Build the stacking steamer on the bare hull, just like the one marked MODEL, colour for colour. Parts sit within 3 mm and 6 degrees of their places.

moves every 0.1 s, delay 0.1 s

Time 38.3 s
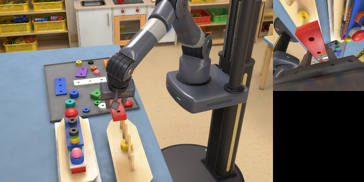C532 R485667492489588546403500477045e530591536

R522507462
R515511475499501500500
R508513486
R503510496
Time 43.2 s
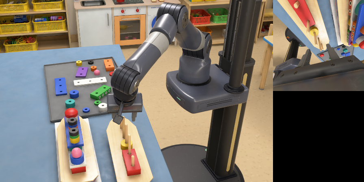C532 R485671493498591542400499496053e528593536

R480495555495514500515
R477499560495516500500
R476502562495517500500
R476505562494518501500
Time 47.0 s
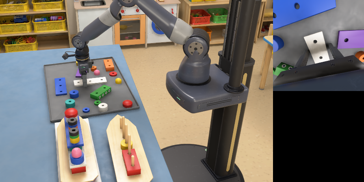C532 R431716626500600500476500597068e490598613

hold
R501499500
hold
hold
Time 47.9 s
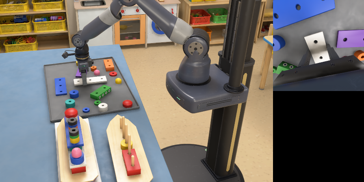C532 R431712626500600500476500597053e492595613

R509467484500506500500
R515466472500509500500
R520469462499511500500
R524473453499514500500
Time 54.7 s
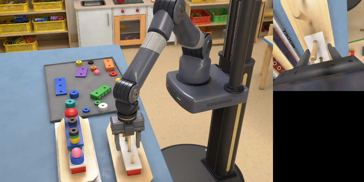C532 R491699481502600501598498521061e527591539

R500476504499501502500
R498467508498503501500
R495465515497504500500
R492468524497505499500
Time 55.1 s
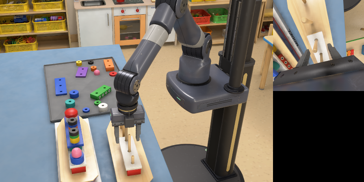C532 R490687485500600498598500518061e530583546

R490474531497506499500
R487479537496507499500
R485484544495508500500
R483489551494510500500
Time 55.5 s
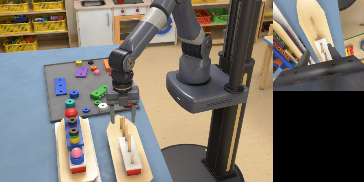C532 R485678497501600492600500509061e531574559

R481494556493511500500
R479498561493512500500
R479502562492513501500
R478505562492514501500
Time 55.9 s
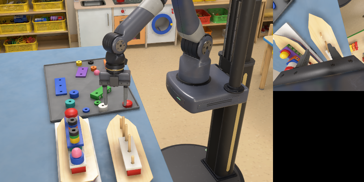C532 R475677525498598480599500489061e531567575

R478507562492514501500
R478508562492514502500
R478510562492514503500
R479512561493513503500
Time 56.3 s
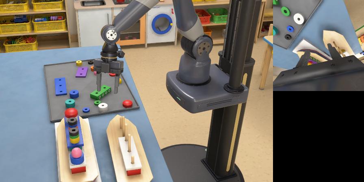C532 R465680552490594469595500468061e529565588

R479515560494512503500
R479518559494512503500
R480520555495510503500
R483523549496508503500
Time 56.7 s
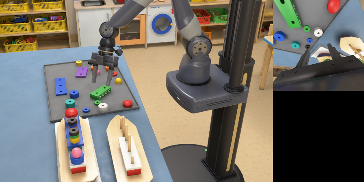C532 R456688577480590462588499452061e521569599

R486526540497507502500
R490529529498505502500
R493527519499503502500
R497522510500502501500
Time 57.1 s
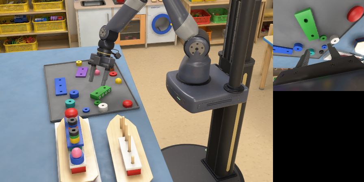C532 R451699590475588460584500446061e510576607

R499514503
hold
hold
R501499500
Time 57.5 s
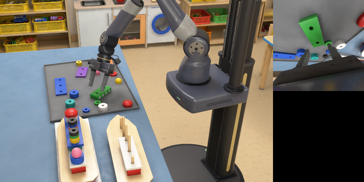C532 R451704591474588461583500445061e507578608

hold
hold
hold
R501500499
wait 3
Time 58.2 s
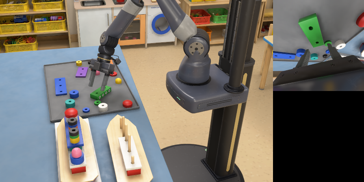C532 R451704591474588461583500445061e507578607

R501506500
R500514500
R500519500
R500520500
R501515500
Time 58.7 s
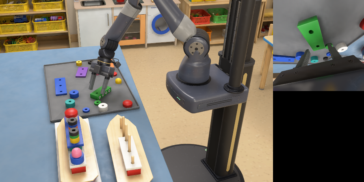C532 R451711591474588461583500445061e502583608

R501510501
hold
R500501500
hold
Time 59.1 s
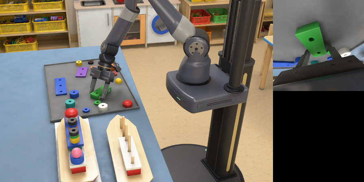C532 R451714591474588461583500445061e500585609

hold
R501499500500500500473
hold
hold
hold
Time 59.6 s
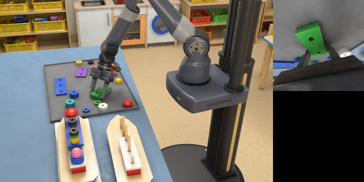C532 R451714591474588461583500445047e500585609

hold
hold
R500498500
R500491500
R502481498
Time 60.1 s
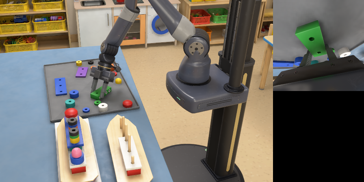C532 R451713591474588461583500445045e501584608

R507473486500497500500
R512468472500493500500
R517468458500490500500
R521470449500488500500
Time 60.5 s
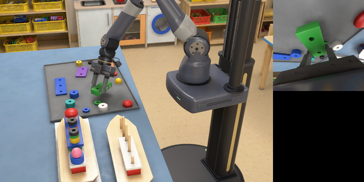C532 R455700580477588459588500452045e511575601

R523473445500486500500
R523474444500484499500
R523474444499482499500
R523475445499482500500
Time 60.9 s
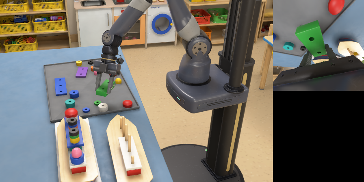C532 R465689556488589455596500474045e522568591

R523475444499482500500
R522475445499483500500
R522474444500483500500
R523475443500484500500
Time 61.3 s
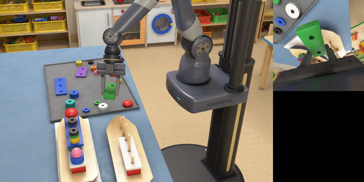C532 R474679535498589454600500496045e530566583

R522479445499486500500
R522483446499487499500
R519492453499490499500
R515501462499494500500
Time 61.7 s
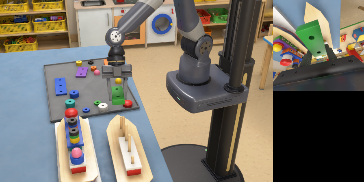C532 R484671511508589454599500517045e533566575

R509508478
R504510490
R501507498
hold
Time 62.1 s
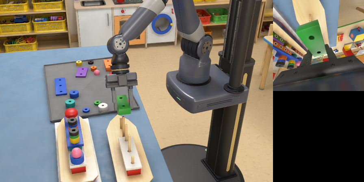C532 R487675502509588454598500520045e531568571

R500500502500499500500
R500499501
R500499501
hold
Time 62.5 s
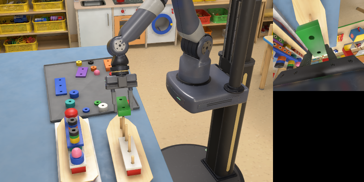C532 R487675502510588454598500521045e531569570

hold
R500499502
hold
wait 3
R500501501
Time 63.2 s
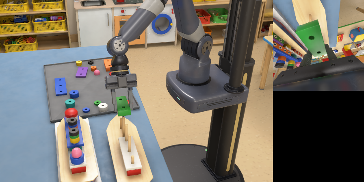C532 R487675502510588454598500521045e531568571

R500503500500501499500
R500504500
R500505500
R501506501
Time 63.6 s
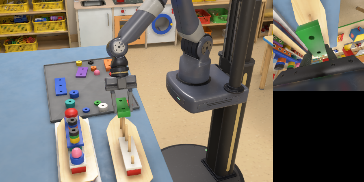C532 R487678502510588454598499520045e530569570

R501507501
R500507501
R500510501
R501515501
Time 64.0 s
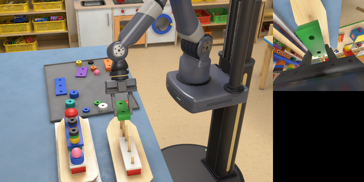C532 R487682502510588454598499520045e528571568

R501520501
R501521501
R501520501
R500515501
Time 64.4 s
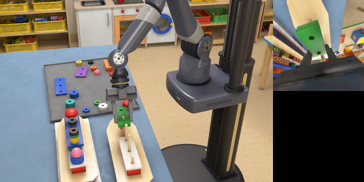C532 R487690502510588454598499520045e524574565

R500511501
R501513501
R501518501
R501524501
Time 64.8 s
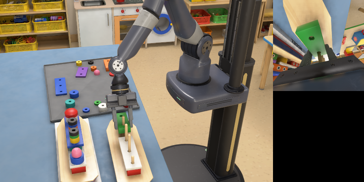C532 R487698502510588454598499520045e521577562

R501523501
R500516501500500500500
R500508501
hold
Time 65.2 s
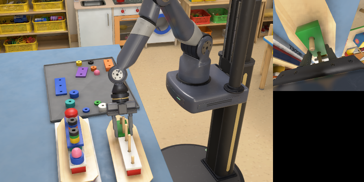C532 R487704502510589455598499521045e517581559

R501501501
hold
hold
R500499501
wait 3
R500499501500500500510
R500499501500500500508
hold
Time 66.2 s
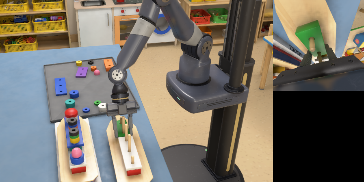C532 R487704502510588455598499521053e517581559

hold
R501496501
R501489501499500501500
R501480503
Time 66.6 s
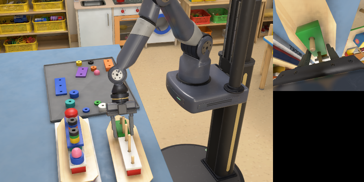C532 R487703502510588454598499521053e518580560

R499472507
R495470514501501500500
R490475524
R485481535502501500500
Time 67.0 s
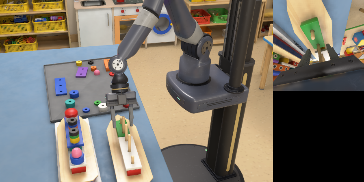C532 R485690508509589454598500520053e523574567

R481486547503501501500
R478491554503502501500
R476496559503502500500
R475500560504502500500
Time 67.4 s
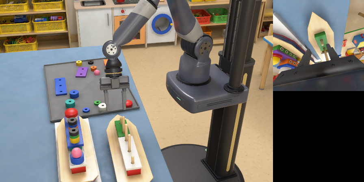C532 R476686527507590457598500517053e522570579

R475503560504503501500
R474504560504503501515
R474505560505503501500
R474506560505503501500
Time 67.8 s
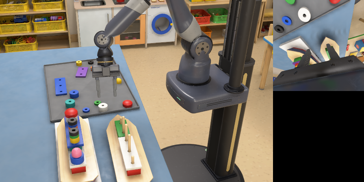C532 R465687552505592462599500514064e517571589

R475506559505503500500
R475505560505503500500
R475505560505503501500
R475506560505503501500
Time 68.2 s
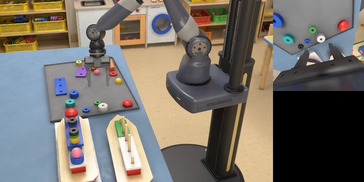C532 R454690578503595468600500509068e511575599

R475505559505503501500
R475505559505503500500
R475505559505503500500
R475506559505503500500
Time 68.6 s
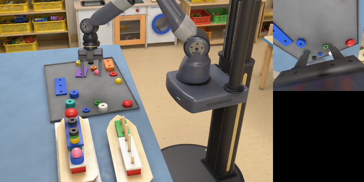C532 R443692604502597474600500505068e504581610

R475506559504502501500
R476508558504502501500
R477511555503502500500
R479515550503502500500
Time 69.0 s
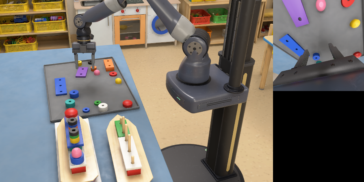C532 R430696632500598480600500501068e497592621

R483518540
R488519528
R494517514
R498512506
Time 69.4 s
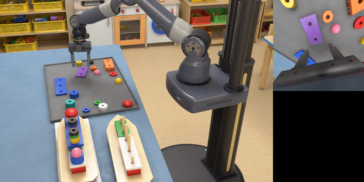C532 R424703645500598481600500500068e491603628

R500506501
hold
R501499499501500500500
hold
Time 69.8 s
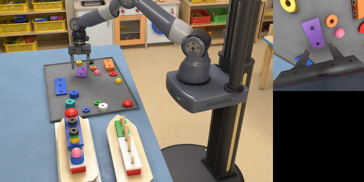C532 R424706646500598482600500500068e491604629

hold
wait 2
R502499499
R502499498
hold
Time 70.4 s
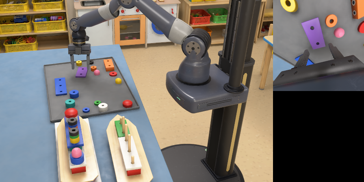C532 R424706645500598482600500500068e491604628

hold
hold
R500506501
R500513501
R500518501
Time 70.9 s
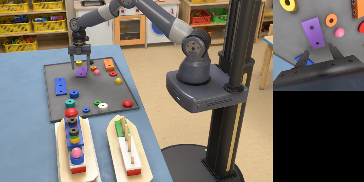C532 R424709645500598482600500500068e490606629

R500518500
R501515500
R501509500
R501504500
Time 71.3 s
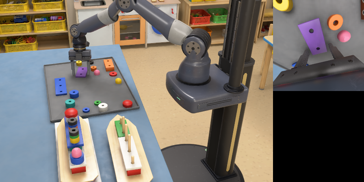C532 R424715646500598482600500500068e488609630

hold
hold
R501500499500501501474
hold
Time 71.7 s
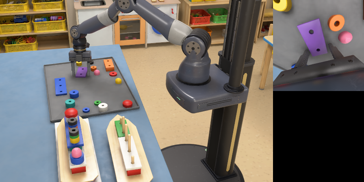C532 R424716646500598482600500499062e488609630

R500500499500500500500
hold
hold
R501500500
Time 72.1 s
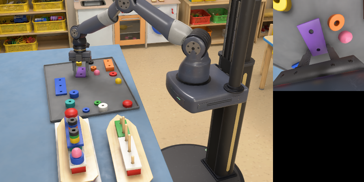C532 R424716646500598482600500499053e488609630

R501495500
R502486500
R505477492500499500500
R510472478
R516472463500499500500
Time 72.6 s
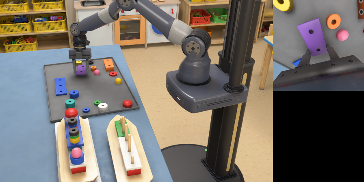C532 R425709643500598482600500500053e491602626

R522475451500498500500
R525478443500498500500
R526481442500498500500
R526483442499497500500
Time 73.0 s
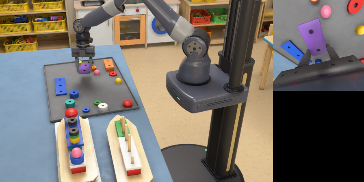C532 R435699621500598483600500503053e500586613

R526484441499497500500
R525484442500497499500
R525483442500497499500
R526483442499497500500
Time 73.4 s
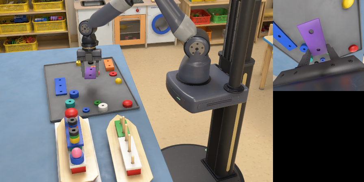C532 R447691593501599483600500507053e509576601

R526483441499497500500
R526483441499497500500
R525484442499497500500
R525484442500497500500
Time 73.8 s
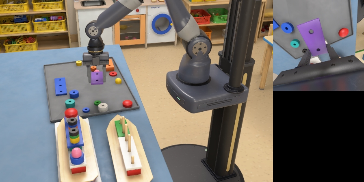C532 R459684567502598483599501512053e520570590

R525483441500497500500
R526483442499497500500
R526483441499497499500
R525484441
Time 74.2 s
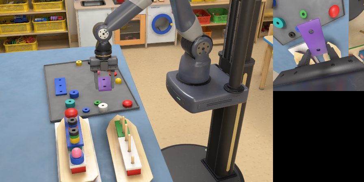C532 R469678545502599483599501516053e528567581

R525484441500498500500
R525486442499497500500
R525489443
R522495448499498500500
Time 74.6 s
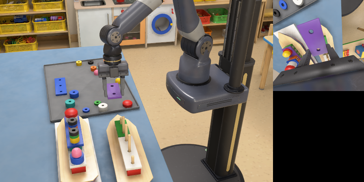C532 R480672520503599483598500519053e533567572

R519503457
R513510470
R506513485
R502510495
